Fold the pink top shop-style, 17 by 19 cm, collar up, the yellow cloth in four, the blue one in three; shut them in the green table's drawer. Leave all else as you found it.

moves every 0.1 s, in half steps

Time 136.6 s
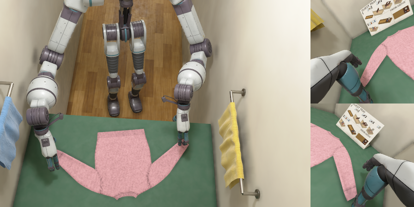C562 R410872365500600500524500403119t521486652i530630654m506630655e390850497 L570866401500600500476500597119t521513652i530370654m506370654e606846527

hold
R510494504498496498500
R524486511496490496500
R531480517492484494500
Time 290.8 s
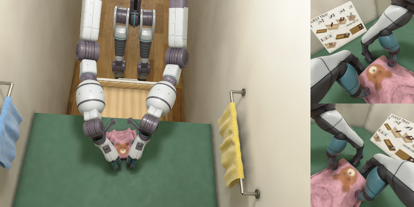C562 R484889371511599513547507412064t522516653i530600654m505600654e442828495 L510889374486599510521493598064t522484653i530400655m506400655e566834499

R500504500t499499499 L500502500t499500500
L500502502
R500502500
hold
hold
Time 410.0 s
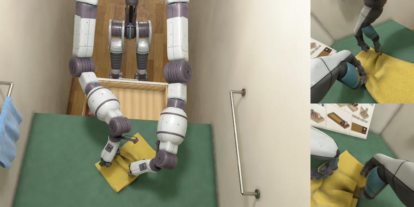C562 R483885366510599507439512422046t521525653i530591655m506592654e434845481 L517890353496599513595500532000t524449651i531431654m506433652e561807457

R509484516
R517488523
R521492527
R523496527
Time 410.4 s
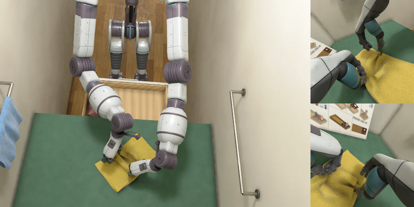C562 R486883371510599507439512422046t521525653i530591655m506592654e435846483 L517890353496599513595500532000t524449651i531431654m506433652e561807457

R519498525
R511498516
hold
hold
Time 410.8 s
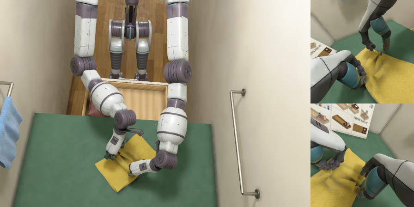C562 R489882374510599507438511422046t521525653i530591655m506592654e436848485 L517890353496599513595500532000t524449651i531431654m506433652e561807457

hold
hold
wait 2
R500498498 L500498498
hold
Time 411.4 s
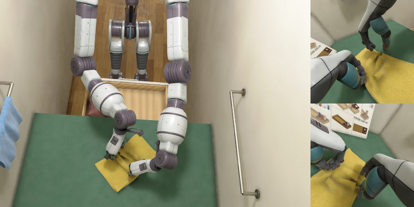C562 R489882374510599507439512422046t521525653i530591655m506592654e436847485 L518889353496599513595500532000t524449651i531431654m506433652e561807456

hold
hold
Li498516494
R500502498
R500510492
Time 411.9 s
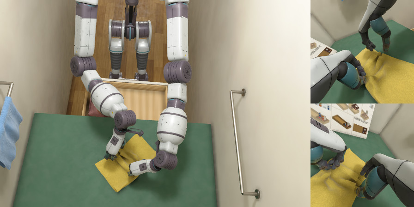C562 R489882374510599507439512422046t521525653i530591655m506592654e436847484 L517889353496599513595500532000t523450651i530431654m506433652e561806456

R498518488 Lt501480492m500504499
R498522488
R498524490 Li500516494
R500526492 Lt501479492i500517494
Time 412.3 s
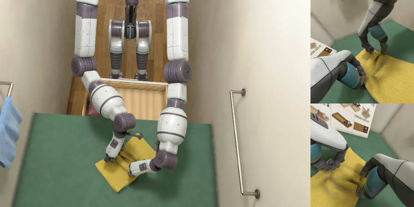C562 R489886371510599507439512422046t521525653i530591655m506592654e437847484 L517889353496599513595500532000t523450652i529431654m506434652e561806456

R500524496
R500522498
R498516496 Lt501478491i499517493m501504498
R494508494
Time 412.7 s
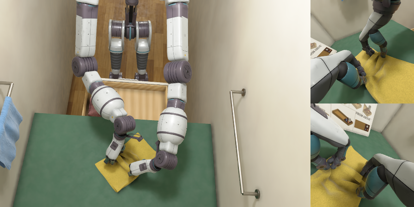C562 R489891370510599507439512422046t521525653i530591655m506592654e438847484 L517889353496599513595500532000t524450652i530431655m506435652e561807456

R490502494
R490502494
R490500492
R490500492i500502500
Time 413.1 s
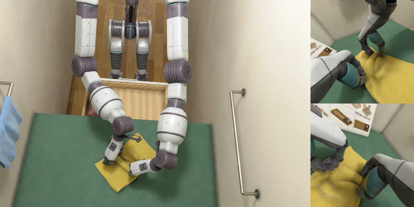C562 R487891369510599507439512422045t521525653i530590655m506591654e437847484 L518889353496599513595500532000t524450652i530431655m506435652e561806456

R490500492
R492500492
R492500492m499501501e492492492
R490500492
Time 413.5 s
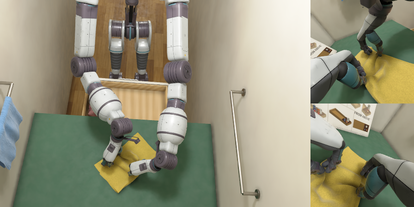C562 R485891367510599507439512422046t521525653i530591654m506591654e436846483 L518889353496599513595500532000t524450652i530431655m506435652e561806456

R488500492 L500500500
R490502492
R492494494
R496484496
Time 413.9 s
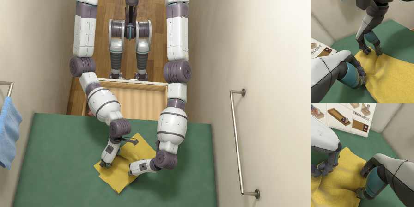C562 R483891366510599507439512422046t521525653i530592655m505591655e435845482 L518889353496599513595500532000t524450652i530431655m506435652e561806456

R498476500i500499500m500501500
R498474504
R502480508
R509484514
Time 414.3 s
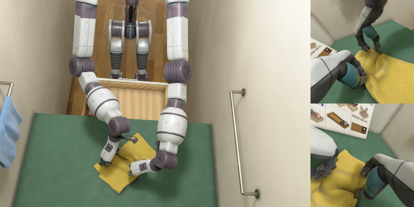C562 R483886366510599507439512422046t521525653i530591655m505592655e434845482 L517889353496599513595500532000t524450652i530431655m506435652e561806456

R515488521
R521492527
R523494529
R523498529
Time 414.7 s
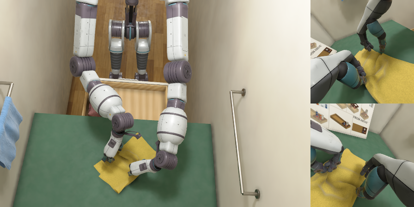C562 R486884371510599507439512422046t521525653i530591655m505592655e435847484 L518889353496599513595500532000t524450652i530431655m506435652e561806456

R517500521
hold
hold
hold
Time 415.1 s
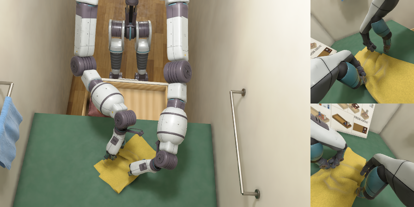C562 R489883375510599507439512422046t521525653i530591655m505592655e436848485 L518889353496599513595500532000t524450652i530431655m506435652e561806456

hold
R504500500498500502500t500503500i500497500m501496499
R510502502496500504500t500504499m501498499
R514506505496500504500t500501500i500499500m500498500
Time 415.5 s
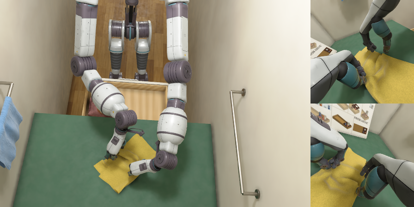C562 R490884375508599506438510422042t521527653i530589655m506589654e436848486 L518889353496599513595500532000t524450652i530431655m506435652e561806456

R514508503494500506500t500501500i500499500
R512512502492500506500t500506499i500496499m500498499
R512514502492500506500t500499500i501500500m500499500
R510516502492500506500t500504500i500497500m500498500
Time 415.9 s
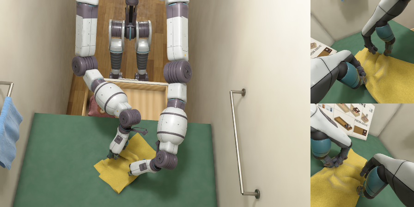C562 R492886375505600501438504422037t522530653i530586654m506588654e437849487 L518889353496599513595500532000t524450652i530431655m506435652e561806456

R506518502492500506500t500498501i500502501m500500501
R502520502494500504500e494504506
R500520500
R500518498
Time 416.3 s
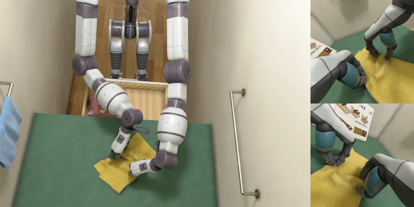C562 R493890375501600496438498421038t521529653i530588655m506588655e437850488 L518889353496599513595500532000t524450652i530431655m506435652e561807456

R500518500
hold
hold
Rt500499500
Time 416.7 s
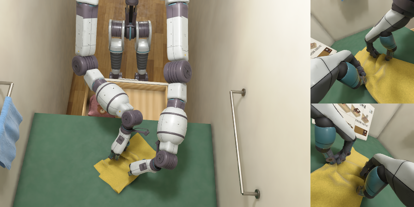C562 R493892375502600496438498421038t522529653i530588655m506588655e437850489 L518889353496599513595500532000t524450652i530431655m506435652e561806456

R500504500
Rt500501500i500497500m500498500
R502504500t500504500i500494500m500494500
Ri500493500
Rt500504500i500493499m500494499
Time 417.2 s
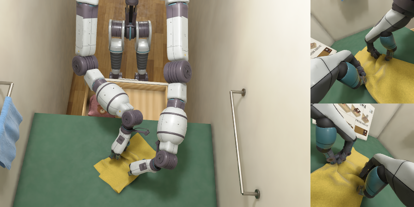C562 R493892375502600496438498421032t521531653i530583655m506583655e437850489 L517889353496599513595500532000t524450652i530431655m506435652e561806456

Rt500505500i500493500m500494500
Ri500494500m500494500
Rt500506500i500495500m500495500
Rt500506500i500493500m500494500
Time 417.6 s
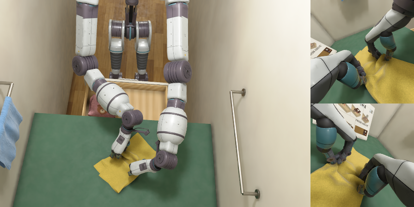C562 R493892375502600496438498421022t521533654i530575655m506576655e437851489 L518889353496599513595500532000t524450652i530431655m506435652e561806456

Rt500502500i500494500m500494500
Ri500494500m500494500
Ri500493499m500494499
Ri500493499m500494499
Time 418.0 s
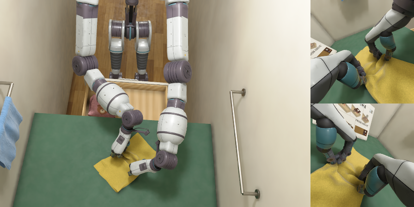C562 R493892375502600496438498421014t521533654i530568655m506569654e437850489 L518889353496599513595500532000t524450652i530431655m506435652e561806456

Ri500493499m500495500
Ri500494499m500496500
Rm500495500
Rt501509498m500499499
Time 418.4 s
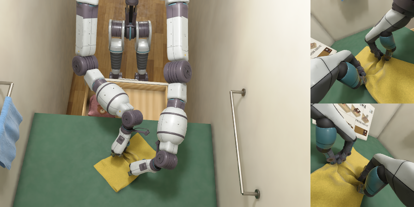C562 R493892375502600496438498421009t521533654i530562654m506563654e437850489 L518889353496599513595500532000t524450652i530431655m506435652e561806456

Rt502519496i499492497m500497498
Rt503528492i499486494m501494497
Rt503527491i499484493m501493497
Rt502526491
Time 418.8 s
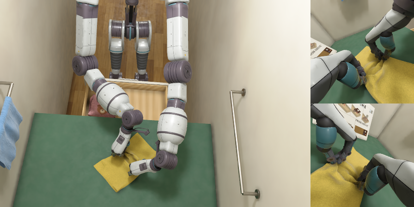C562 R493892375502600496438498421000t522542653i532560654m507559652e437851489 L518889353496599513595500532000t524450652i530431655m506435652e561807456

R500504500i498484493m500495497
Rm500495498
R502502500t503524492m500495498
Ri502482492
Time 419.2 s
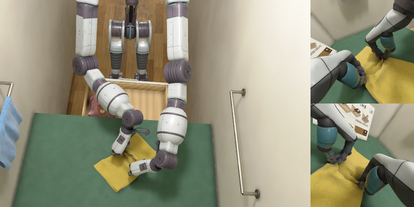C562 R494892375502600496438498421000t519543652i526561654m506558652e438851489 L518889353496599513595500532000t524450652i530431655m506435652e561806456

Rt505525491
R502502500m501495498
hold
R502502500i495484493
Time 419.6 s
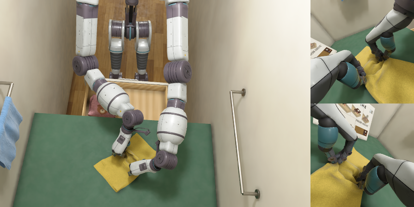C562 R494892375502600496438498421000t521544652i534560654m507558653e438851489 L517889353496599513595500532000t524450652i530431655m506435652e561807456

R502502500
Rm500494497
R502502502t503525491i493487494
R502502502
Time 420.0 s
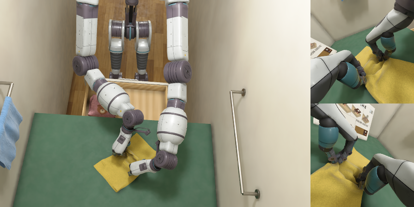C562 R494892376502600496438498421000t520544652i532559654m507558653e438851489 L518889353496599513595500532000t524450652i530431655m506435652e561806456

R502502500
Ri498484492
hold
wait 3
R500498500 L500498500
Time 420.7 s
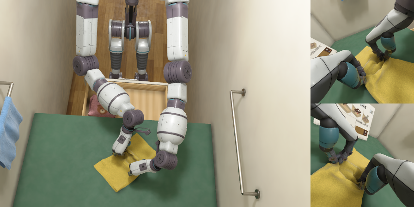C562 R495892376502600496438498421000t518544652i527560654m507557652e438851489 L517889353496599513595500532000t524450652i530431655m506435652e561806456

R500494500 L502496500
R500490500 L502492498
R500486500 L502490498
R500484500 L502488498
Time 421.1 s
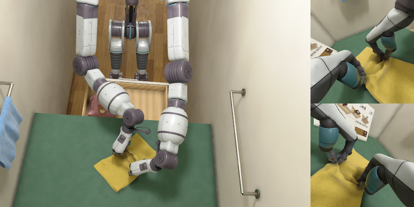C562 R495889376502600496438498421000t518544652i527560654m507557652e438850489 L518887353496599513595500532000t524450652i530431655m506435652e562807456

R500482500 L502490500
R500482500 L500488500
R500480500 L500486498
R498480502 L502486498
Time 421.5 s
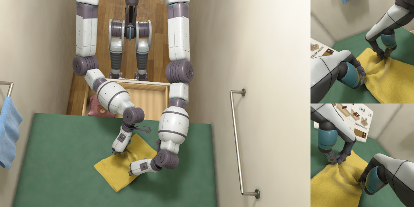C562 R495886376502600496438498421000t518544652i527560654m507557652e438850488 L518885352496599513595500532000t523450652i530431655m506435652e564807457

R500482502 L502486498
R500490500
L500498500
hold
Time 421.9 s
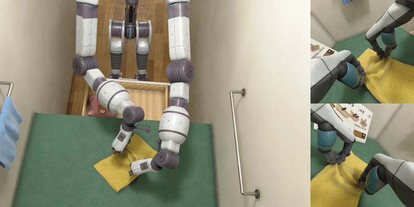C562 R494883376502600496438498421000t518544652i527560654m507557652e438850487 L518883352496599513595500532000t523450652i530431655m506435652e565806457

hold
R500486500e494494492 L500486500
R500472502 L500472500
R500462500 L502464500
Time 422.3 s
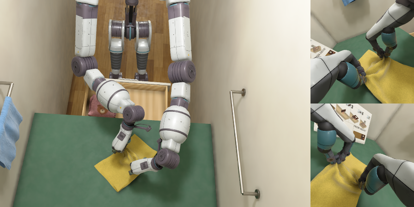C562 R494880376501600496438498421000t518544652i527560654m507557652e437849486 L518880352496599513595500532000t523450652i530431655m506435652e566807457

R502462500 L502462500
R500458500 L502458500
R500456500 L500454498
R500454500 L500456500
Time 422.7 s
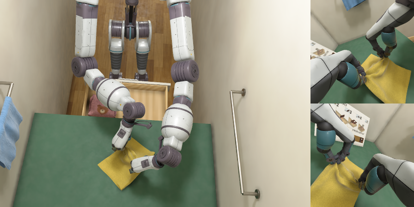C562 R495870376502600496438498421000t518544652i527560654m507557652e437847484 L519869352496599513595500532000t523450652i530431655m506435652e570806457

R500456502 L500456500
R500456500e497486482 L502456500
R500460500 L502460498
R498476500 L500478498
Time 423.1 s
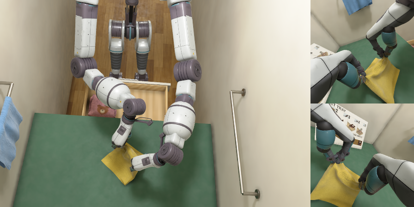C562 R494861376502600496438498421000t518544652i527560654m507557652e437845481 L519860352496599513595500532000t522447651i530431655m506437651e573805457

R500494500502500500500 L500494500i499518493
hold
hold
Lt503480492
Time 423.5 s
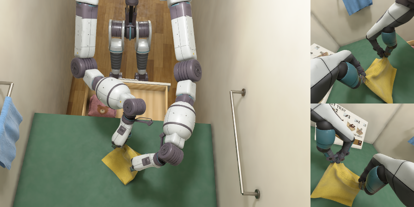C562 R494861376502600496438498421000t518544652i527560654m507557652e437844480 L519860352496599513595500532000t521447651i529431655m506437651e574804457

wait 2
Lm500502500
hold
R500496500 L500498500
R500490502498500502500 L500490502498500502500i500519492e514498503
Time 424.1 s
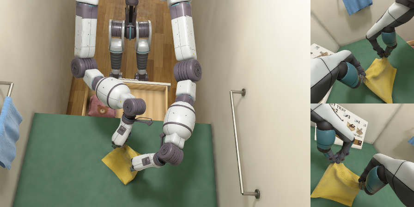C562 R494860376501600496438498421000t518544652i527560654m507557652e437844480 L519860352496599513595500532000t521447651i529431655m506438652e574804457

R500482502496498504500 L500482502496500504500m500502499e520500505
R500480502 L502478502e516504505
R500480500498498504500 L500480502498498504500t503480492e514508507
R498478500496498504500 L500478502496496504500
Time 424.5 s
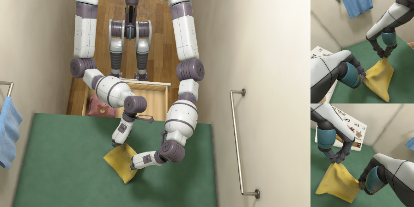C562 R494856376499600494439494421000t518544652i527560654m507557652e437844479 L519856352493599510594503533000t521447651i529431655m506438651e577805458

R498472498496498504500 L502472502496496504500
R496472502496496504500 L502472504496496506500
R496476502496494504500 L502474506496494506500
R494476500496494506500 L502476506496494504500
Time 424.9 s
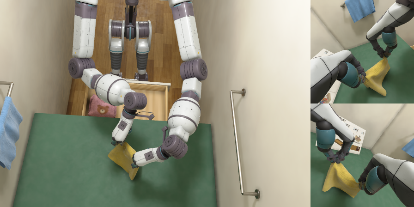C562 R493850376496599490442489419000t518544652i527559654m507557652e435842478 L519849353489599506593508537000t521446651i529431655m506438651e582807461

R494478500496492506500 L500478508496492504500
R494482502496490504500 L502482510496490504500
R492486504496486502500 L503486514496488506500
R490484504496484504500 L501484520496486506500
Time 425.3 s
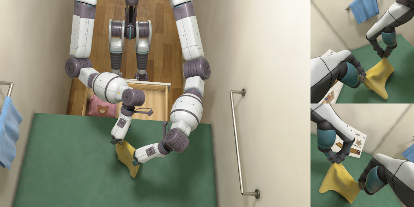C562 R492846376494599487449486415000t518544652i527559654m507557652e431842478 L519846355486599503590511542000t521446651i529431655m506438652e588812465

R488486506496482504500 L503486524496482504500
R490486508494480502500 L503488528496478504500
R488490510496476502500e449496512 L503490532496476504500
R488490510496474502500 L501490536496476502500
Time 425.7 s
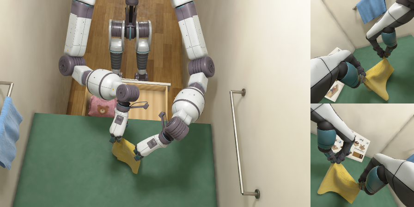C562 R489843377494598482465481408000t517543652i527559653m507557652e422841480 L519843361484599496580515558000t521446651i529431655m506438652e596818473

R486488509496474502500 L500490538496474502500
R486494511498474500500 L500496540496474502500
R488494510498474500500 L500496538496474502500
R490494508498476500500 L501494536498476502500e529520535
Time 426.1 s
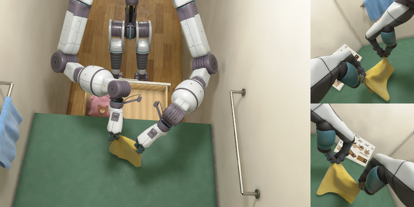C562 R487841379497598478484478404000t517543652i527559653m507558653e412840483 L519841370485598490567518572000t520446651i529431655m506437652e603825483

R492498508498476500500 L499496534500478502500
R492500506498478500500 L499500532500478500500
R494498506500480500500 L497500530498480500500
R494496506500482500500 L497498528500484500500
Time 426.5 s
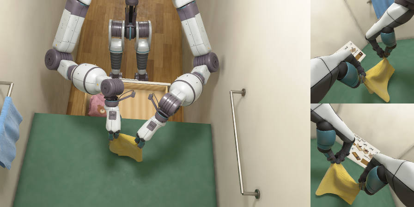C562 R485841381500597478499478403000t517543652i527559653m507558653e404839486 L519841377486598487555519581000t520446651i529431655m506437652e607829489

R496498506500484498500 L499500524500484500500
R494500504500486498500e470490507 L499500522500484500500
R496502502500488500500 L497502518500490500500
L498500508500496500500
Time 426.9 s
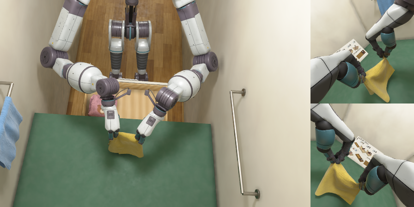C562 R484841381502597477509477403000t517543652i527559653m507558653e398837487 L519841381487598485547519586000t520446651i529432655m506437652e607832493

hold
R502500500
hold
hold
